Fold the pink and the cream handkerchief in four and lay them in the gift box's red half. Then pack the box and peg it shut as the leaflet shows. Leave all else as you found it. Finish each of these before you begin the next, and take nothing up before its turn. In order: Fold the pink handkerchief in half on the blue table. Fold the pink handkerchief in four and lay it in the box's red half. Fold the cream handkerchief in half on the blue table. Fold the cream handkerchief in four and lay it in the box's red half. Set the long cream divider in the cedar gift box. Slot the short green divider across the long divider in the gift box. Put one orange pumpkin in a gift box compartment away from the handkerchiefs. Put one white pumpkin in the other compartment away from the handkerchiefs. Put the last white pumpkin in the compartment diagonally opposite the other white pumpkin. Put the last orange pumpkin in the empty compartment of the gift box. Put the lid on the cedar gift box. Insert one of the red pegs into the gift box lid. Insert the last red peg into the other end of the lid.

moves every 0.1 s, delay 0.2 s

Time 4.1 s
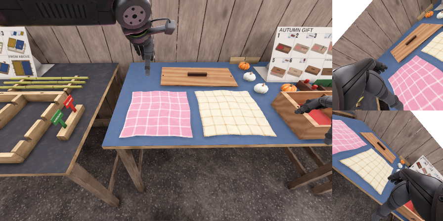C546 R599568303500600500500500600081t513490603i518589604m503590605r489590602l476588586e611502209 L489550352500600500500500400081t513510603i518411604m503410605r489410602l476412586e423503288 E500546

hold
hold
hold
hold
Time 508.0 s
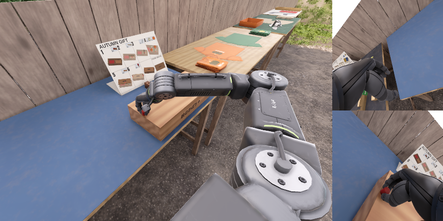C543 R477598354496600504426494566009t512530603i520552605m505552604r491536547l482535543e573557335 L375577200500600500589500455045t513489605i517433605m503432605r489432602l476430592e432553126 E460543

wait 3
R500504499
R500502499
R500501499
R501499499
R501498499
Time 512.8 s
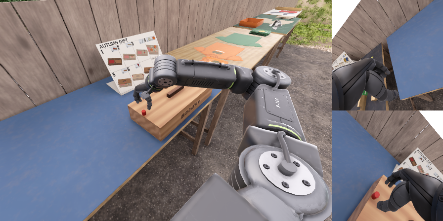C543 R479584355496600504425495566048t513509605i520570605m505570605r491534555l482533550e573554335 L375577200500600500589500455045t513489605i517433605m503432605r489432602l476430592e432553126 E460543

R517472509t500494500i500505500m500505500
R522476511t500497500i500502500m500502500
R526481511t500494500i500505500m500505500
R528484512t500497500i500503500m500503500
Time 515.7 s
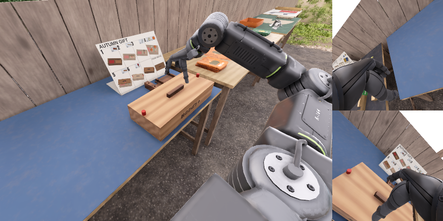C543 R511565370496600504425495566081t512489603i520587605m505589605r491534555l482533550e591550321 L375577200500600500589500455045t513489605i517433605m503432605r489432602l476430592e432553126 E460543

done
